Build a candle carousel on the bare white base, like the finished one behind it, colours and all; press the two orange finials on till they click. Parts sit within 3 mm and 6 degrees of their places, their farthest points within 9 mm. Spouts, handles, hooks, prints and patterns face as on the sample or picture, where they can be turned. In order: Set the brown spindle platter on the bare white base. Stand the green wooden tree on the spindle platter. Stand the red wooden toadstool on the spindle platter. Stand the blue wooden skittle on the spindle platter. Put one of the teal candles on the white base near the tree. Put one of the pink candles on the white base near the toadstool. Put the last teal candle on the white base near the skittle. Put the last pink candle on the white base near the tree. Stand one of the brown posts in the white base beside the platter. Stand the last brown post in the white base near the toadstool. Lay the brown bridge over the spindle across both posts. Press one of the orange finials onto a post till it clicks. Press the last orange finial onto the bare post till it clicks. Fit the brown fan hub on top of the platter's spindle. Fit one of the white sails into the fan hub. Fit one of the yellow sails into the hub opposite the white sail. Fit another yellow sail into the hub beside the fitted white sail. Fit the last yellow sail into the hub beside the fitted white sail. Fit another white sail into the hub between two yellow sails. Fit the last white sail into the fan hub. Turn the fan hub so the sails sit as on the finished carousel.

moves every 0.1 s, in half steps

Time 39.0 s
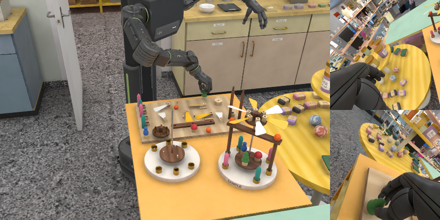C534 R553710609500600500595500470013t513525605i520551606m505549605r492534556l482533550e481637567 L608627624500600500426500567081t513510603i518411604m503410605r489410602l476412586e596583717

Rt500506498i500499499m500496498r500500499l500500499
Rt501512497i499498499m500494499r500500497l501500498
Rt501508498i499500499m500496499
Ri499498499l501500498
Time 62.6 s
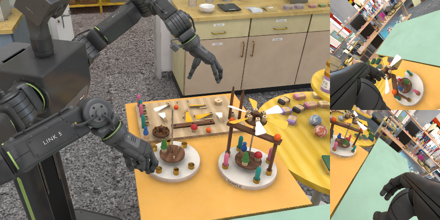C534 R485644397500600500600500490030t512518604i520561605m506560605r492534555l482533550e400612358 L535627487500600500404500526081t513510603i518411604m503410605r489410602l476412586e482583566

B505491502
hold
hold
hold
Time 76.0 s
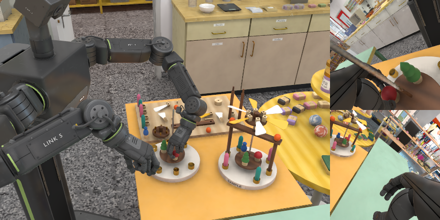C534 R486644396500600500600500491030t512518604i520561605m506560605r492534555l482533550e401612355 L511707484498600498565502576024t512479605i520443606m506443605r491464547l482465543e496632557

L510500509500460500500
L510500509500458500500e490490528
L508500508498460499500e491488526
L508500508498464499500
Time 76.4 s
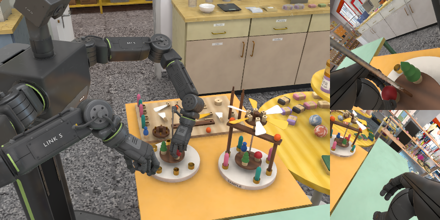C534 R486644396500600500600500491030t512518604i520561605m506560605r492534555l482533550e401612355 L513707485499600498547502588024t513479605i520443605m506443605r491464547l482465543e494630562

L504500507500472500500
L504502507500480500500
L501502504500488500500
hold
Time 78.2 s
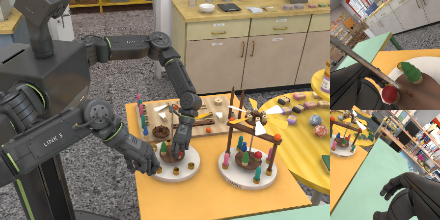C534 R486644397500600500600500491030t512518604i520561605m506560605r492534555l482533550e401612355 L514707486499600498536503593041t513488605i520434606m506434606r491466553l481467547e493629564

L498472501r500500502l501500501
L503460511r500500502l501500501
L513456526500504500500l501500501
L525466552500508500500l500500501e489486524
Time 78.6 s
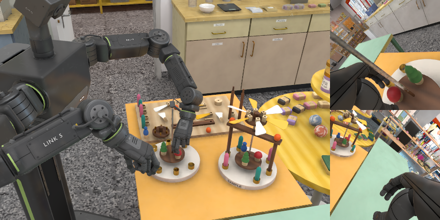C534 R486644396500600500600500491030t512518604i520561605m506560605r492534555l482533550e401612355 L515701488499600498537502593041t513488605i520434606m506434606r491466555l482467549e492627566

L534482582500514500500r500501501l500500501
L525498606502514499500
L502506623502514499500
L473510628
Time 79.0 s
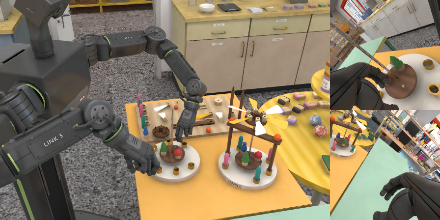C534 R486644397500600500600500491030t512518604i520561605m506560605r492534555l482533550e401612355 L518701504499600498544502590041t513488605i520434606m506434606r491467556l482467550e488626574

L451510626500508500500e438496583
L432512620502508501500
L419510613502508501500
L403506596502510501500
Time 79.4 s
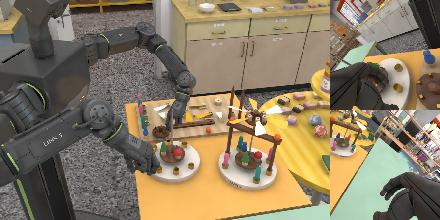C534 R486644397500600500600500491030t512518604i520561605m506560605r492534555l482533550e401612355 L508702523500600499548501588041t513488605i520434606m506434606r491467556l482467550e477626588

L389500573502510501500
L376492543502510501500
L372486515502508501500
L383490495500506500500
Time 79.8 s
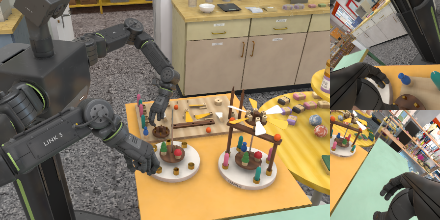C534 R486644397500600500600500491030t512518604i520561605m506560605r492534555l482533550e401612355 L489701531500600500552500585041t513488605i520434606m506434606r491467556l482467550e463626599

L408502487500506500500
L439510487
hold
hold
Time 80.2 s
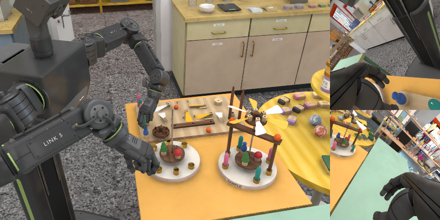C534 R486644397500600500600500491030t512518604i520561605m506560605r492534555l482533550e401612355 L480702529500600500554500584041t513488605i520434606m506434606r491467556l482467550e458626602

hold
hold
hold
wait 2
L496514499t500495500i500505500m500506500
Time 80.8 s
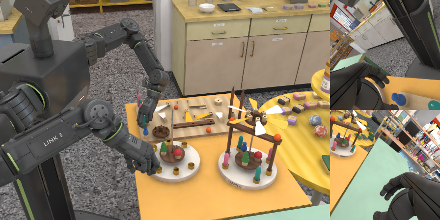C534 R486644397500600500600500491030t512518604i520561605m506560605r492534555l482533550e401612355 L480703529500600499554500584041t513488605i520434606m506434606r491467556l482467550e458626602

L497530497
L497540497t500495500i500506500m500506500
L498540499t500499499i500502499m500502499
L498528501t500494499i499504499m500504499r500500499
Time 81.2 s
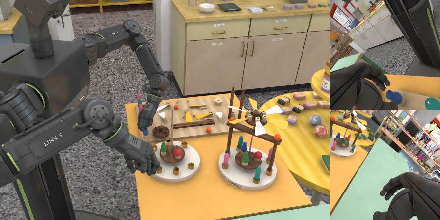C534 R486644397500600500600500491030t512518604i520561605m506560605r492534555l482533550e401612355 L479709528500600500554501584030t513483604i520440605m506440605r491467556l482467550e460627600

Lt499498500i500502500m500501500r500499500
L498504499t500496499i500502500m500502499
Lt500490498i499505499m499505498r500500498l501500498
Lt500500501i499500500m500499500r500501500l501500500
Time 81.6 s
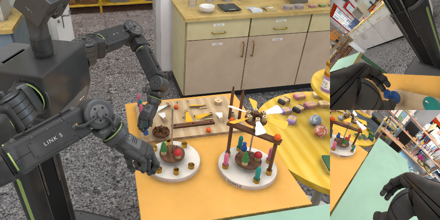C534 R486644397500600500600500491030t512518604i520561605m506560605r492534555l482533550e401612355 L479710528500600500554500584019t513475603i519444605m505444604r491466555l482467549e461628600

Lt500502501i500499500m500498501l500500501
Lr500500501
Lt500498500i501501500m500502500
L498500501t500494500i500503500m500505500
hold
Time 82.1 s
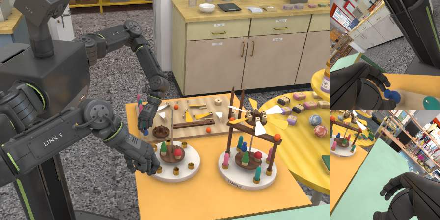C534 R486644397500600500600500491030t512518604i520561605m506560605r492534555l482533550e401612355 L479710528500600499554500584020t513477605i520443605m505444605r491466556l482467550e461628600

L498502501t500495500i500504500m500504500
Lt500495500i500504500m500505500
L498504499t500495500m500505500
Lt500495500i500504500m500505500
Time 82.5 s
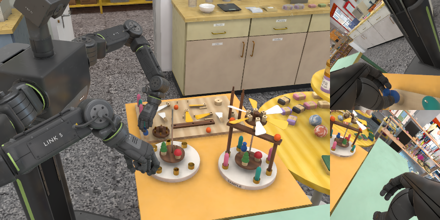C534 R486644397500600500600500491030t512518604i520561605m506560605r492534555l482533550e401612355 L479710528500600499554500584010t513471605i520448605m505449606r491466556l482467550e461628600

Lt500501500i500504501m500499500
Li500504500
Li500505500
Li500507500
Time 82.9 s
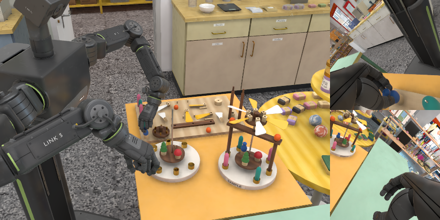C534 R486644397500600500600500491030t512518604i520561605m506560605r492534555l482533550e401612355 L479711528500600499554500584010t513473605i520451606m505448606r491466556l482467550e461628600

Lt500496499i500501500m500501500
Lt500491497i499502498m500504498r500500499l501500499
Lr500500498l501500498
Lr500500497
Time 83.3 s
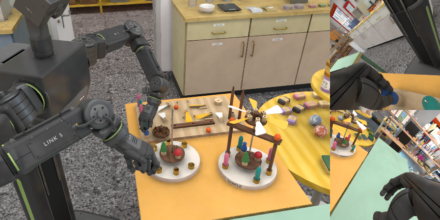C534 R486644397500600500600500491030t512518604i520561605m506560605r492534555l482533550e401612355 L479711528500600500554500584006t513470604i520455605m506448605r492466555l482467549e461628600

Li500501499m499505499l500500498
Lt501493498m499506498r500500498l500500498
Lr500500498
Lr500500498l501500498
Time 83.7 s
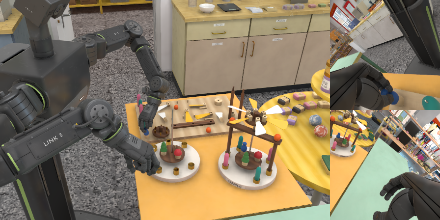C534 R486644397500600500600500491030t512518604i520561605m506560605r492534555l482533550e401612355 L479711528500600499554500584005t513469604i520454605m505448606r492467552l482467547e461628600

Lt500494498r500500498
hold
L499496502t499494498r500499498l500500498
L499482502
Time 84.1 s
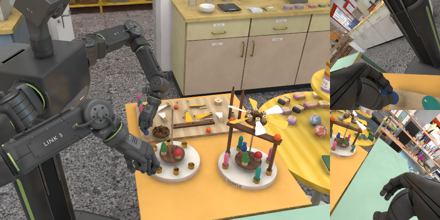C534 R486644397500600500600500491030t512518604i520561605m506560605r492534555l482533550e401612355 L479710529500600500554500584005t513469604i520454605m505448606r492466550l482467545e461628600

L500464500500498500500
L506454493500490500500
L515452483499480502500m500506497r500499499l500499499
L528460472498460501500
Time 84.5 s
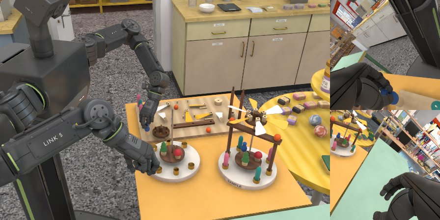C534 R486644397500600500600500491030t512518604i520561605m506560605r492534555l482533550e401612355 L481704527500600499548501588004t513469604i520454605m505448605r492465549l482466544e459627601

L539468463498444501500
L550472455496432501500e506492500
L558472447494426500500t499493498m500507497r500499499l500499500e517490492
L569468438494424500500t499492497m500508496
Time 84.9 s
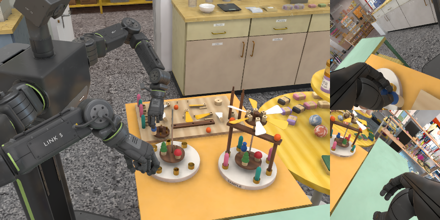C534 R486644397500600500600500491030t512518604i520561605m506560605r492534555l482533550e401612355 L489699520499600498513502599005t513469604i520454605m505448605r492465548l482465543e459626601

L577466430492424498500t499490497i499502499
L578464428492422498500
L573466431492422498500l500500499
L563470438492424498500i500501500m500509496
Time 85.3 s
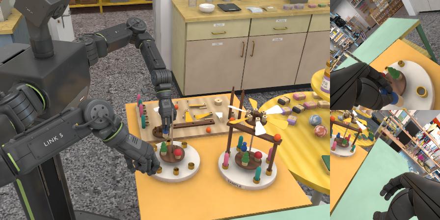C534 R486644397500600500600500491030t512518604i520561605m506560605r492534555l482533550e401612355 L502694509501600496471505596004t512468604i519455604m505448605r492464547l482465543e466624597

L554476446493426496500
L543486458495434496500
L534498466495446495500
L525516478495466495500
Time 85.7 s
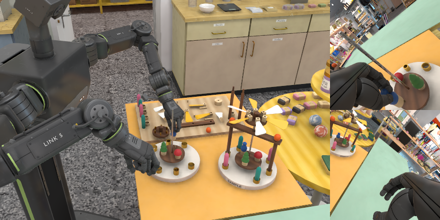C534 R486644397500600500600500491030t512518604i520561605m506560605r492534555l482533550e401612355 L509693502504600494440507580004t512468604i520455605m505448605r492464547l482465542e472626592

L516528486497482497500
L508526494t499493497i500500499m500508496
Lt499494498i500499500
L498506499
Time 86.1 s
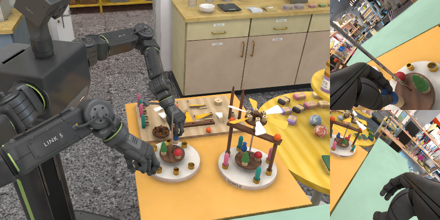C534 R486644397500600500600500491030t512518604i520561605m506560605r492534555l482533550e401612355 L511696500505600493437509577005t512469604i520454604m506448605r492464547l482465542e475628590

Lm499507497l500500501
hold
Lt500496499i500501500m499504499
L496502501r500500501l501501501
